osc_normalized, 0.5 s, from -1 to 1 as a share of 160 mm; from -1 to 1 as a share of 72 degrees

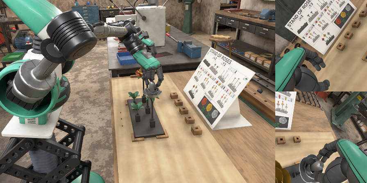R 499 -108 244, 0 0 -100, 72 -70 0, 28, tips 14 26 124, 24 68 125, 6 68 125, -10 41 60, -21 40 54. L 550 319 215, 0 0 -100, -91 41 0, 30, tips 15 -24 124, 23 -69 125, 6 -69 125, -10 -40 66, -21 -39 60. Base. Camera 360 -895 598, 9 89 -44, 99 -12 -4

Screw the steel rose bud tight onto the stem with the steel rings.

[-0.003, 0.004, -0.002, -0.006, 0.001, 0.749, 0.41, 0.000, 0.000, 0.000, 0.000, 0.000, 0.000, 0.000, 0.000, 0.000, 0.001, 0.006, 0.025, -0.003, 0.000, 0.007, 0.000, 0.000, 0.000, 0.000, 0.000, 0.000, 0.36, 0.000, 0.000, 0.000, 0.000, 0.000, 0.000, 0.000, 0.000, 0.000, 0.000, 0.000, 0.000, 0.000, 0.000, 0.000, 0.000, 0.000, 0.000]
